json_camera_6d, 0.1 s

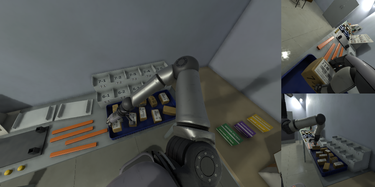R -149 189 589, 0 61 79, -96 21 -16, 51, tips 13 13 104, 18 76 106, 3 77 105, -10 77 102. Base. Head -29 52. Camera 686, 0 -62 -79
{"arm": {"position": [-0.149, 0.189, 0.589], "rotation": [0.266, 0.762, -0.590, -0.964, 0.209, -0.165], "gripper": 0.051, "thumb": [0.013, 0.013, 0.104], "index": [0.018, 0.076, 0.106], "middle": [0.003, 0.077, 0.105], "ring": [-0.010, 0.077, 0.102]}, "base": [0.000, 0.000, 0.000], "head": [-0.507, 0.907]}

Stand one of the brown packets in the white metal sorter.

{"arm": {"position": [-0.152, 0.157, 0.592], "rotation": [0.164, 0.784, -0.598, -0.986, 0.132, -0.097], "gripper": 0.036, "thumb": [0.013, 0.025, 0.102], "index": [0.018, 0.067, 0.106], "middle": [0.003, 0.073, 0.105], "ring": [-0.010, 0.077, 0.102]}, "base": [0.000, 0.000, 0.000], "head": [-0.506, 0.907]}
